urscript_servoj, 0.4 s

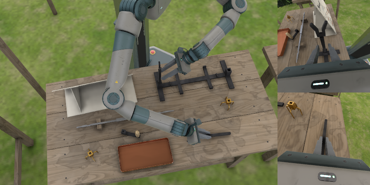R joints 23 65 -42 88 -88 35 143, 639 -460 29, 56 41 -72, 59 -81 1, 13. L joints 67 -6 -94 95 -81 55 -48, 274 -302 144, -56 -47 -68, -65 76 0, 39. Torso joints 786. Base. Camera 613 -997 1492, -27 35 -90, 86 51 -5
servoj([0.4061, 1.1270, -0.7294, 1.5329, -1.5403, 0.6044, 2.4920]) # right
rq_move(228) # right
servoj([1.1615, -0.1131, -1.6437, 1.6604, -1.4077, 0.9603, -0.8302]) # left
rq_move(176) # left
set_torso([0.786])
set_base([0.000, 0.000, 0.0000])

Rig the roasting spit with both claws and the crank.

servoj([0.4467, 1.2064, -0.7322, 1.7264, -1.6708, 0.6180, 2.4320]) # right
rq_move(254) # right
servoj([1.2544, 0.0451, -1.5807, 1.8229, -1.4018, 0.9599, -0.7138]) # left
rq_move(170) # left
set_base([0.000, 0.000, 0.0002])
